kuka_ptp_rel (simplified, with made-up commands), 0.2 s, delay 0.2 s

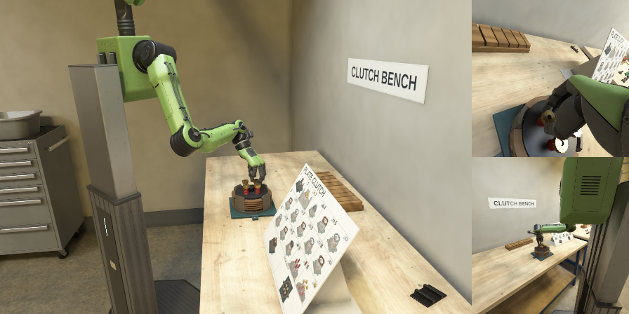R joints -17 34 110 -98 104, 306 -417 112, 2 6 -100, -9 -99 -6, 15, tips 10 31 124, 25 61 125, 6 62 124, -10 43 56. Torso joints 931. Base. Camera -659 -1279 646, 67 67 -32, 70 -71 -5

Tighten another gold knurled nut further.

GRIP(0.8)
SET_thumb({thumb_x 2.4, thumb_y 0.5, thumb_z -0.8})
